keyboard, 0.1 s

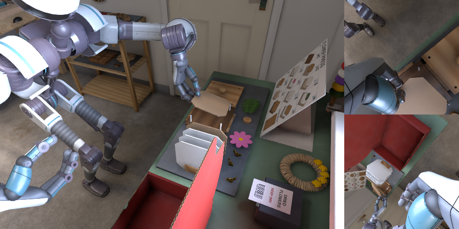R -283 399 337, 45 -20 87, 24 97 10, 46, tips 21 25 153, 30 91 155, 6 91 154. L 69 601 783, 63 58 -51, 54 -80 -25, 0, tips 27 -70 144, 31 -86 156, 5 -84 155. Base. Camera 740, -5 67 74, 100 7 0

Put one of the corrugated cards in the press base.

L> f4 w3 i1 e1 l1
